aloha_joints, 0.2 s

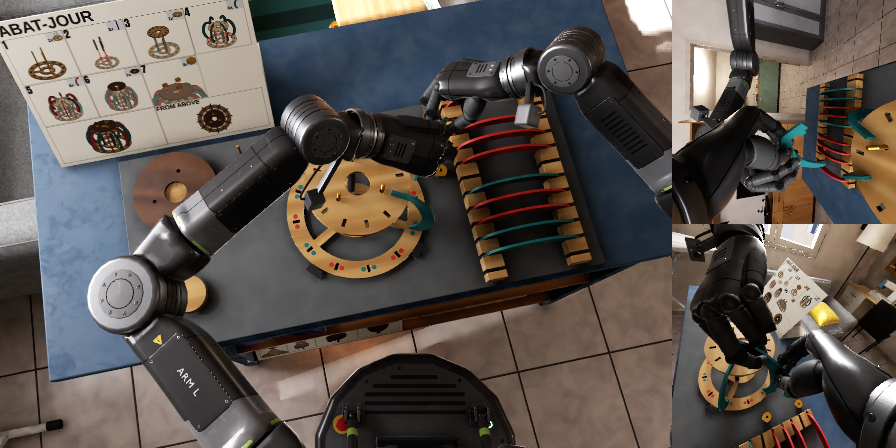R joints 84 17 -70 65 105 -67 -13, 544 37 261, -26 23 -94, 47 88 8, 5, tips 14 36 124, 24 55 126, 6 56 125, -10 43 56, -22 42 51. L joints 83 45 -74 98 119 -52 -90, 503 58 286, 52 -41 -75, 49 86 -12, 0, tips 15 -41 124, 24 -55 126, 6 -56 125, -10 -40 60, -21 -39 54. Torso joints 324. Base. Camera 138 190 1165, 27 1 -96, 0 -100 -1
[1.451, 0.787, -1.295, 1.703, 2.081, -0.900, -1.564, 0.00, 0.015, -0.041, 0.124, 0.024, -0.055, 0.126, 0.006, -0.056, 0.125, -0.010, -0.040, 0.060, -0.021, -0.039, 0.054, 1.463, 0.302, -1.227, 1.141, 1.829, -1.169, -0.234, 0.06, 0.014, 0.036, 0.124, 0.024, 0.055, 0.126, 0.006, 0.056, 0.125, -0.010, 0.043, 0.056, -0.022, 0.042, 0.051, 0.324, 0.000, 0.000, 0.000]

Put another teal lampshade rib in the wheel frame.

[1.451, 0.787, -1.294, 1.704, 2.081, -0.900, -1.565, 0.00, 0.017, -0.058, 0.117, 0.021, -0.044, 0.122, 0.005, -0.049, 0.122, -0.010, -0.041, 0.058, -0.021, -0.040, 0.053, 1.479, 0.294, -1.218, 1.118, 1.836, -1.188, -0.239, 0.18, 0.015, 0.030, 0.124, 0.024, 0.063, 0.126, 0.006, 0.062, 0.125, -0.010, 0.041, 0.060, -0.022, 0.041, 0.055, 0.324, 0.000, 0.000, 0.000]
